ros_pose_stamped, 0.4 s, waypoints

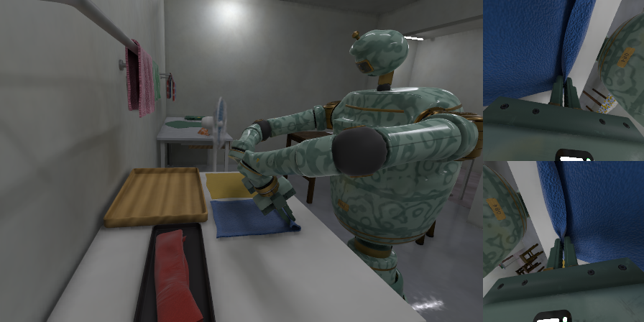R 378 -87 29, -59 2 -80, 80 0 -59, 6. L 379 63 29, -59 -2 -80, -80 -1 60, 5. Base. Camera 693 702 386, -23 -94 -26, -97 22 6
right_pose: {position: {x: 0.3775, y: -0.0870, z: 0.0290}, orientation: {x: -0.672, y: -0.671, z: 0.215, w: 0.227}}
right_gripper: {position: 0.0057}
left_pose: {position: {x: 0.3790, y: 0.0631, z: 0.0288}, orientation: {x: 0.677, y: -0.666, z: -0.217, w: 0.226}}
left_gripper: {position: 0.0050}
base: {forward: 0.0000, left: 0.0000, turn_left: 0.000}

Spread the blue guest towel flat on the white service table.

right_pose: {position: {x: 0.3810, y: -0.0876, z: 0.0266}, orientation: {x: -0.669, y: -0.668, z: 0.224, w: 0.235}}
right_gripper: {position: 0.0207}
left_pose: {position: {x: 0.3814, y: 0.0632, z: 0.0269}, orientation: {x: 0.674, y: -0.662, z: -0.227, w: 0.235}}
left_gripper: {position: 0.0059}
base: {forward: 0.0000, left: -0.0001, turn_left: 0.000}
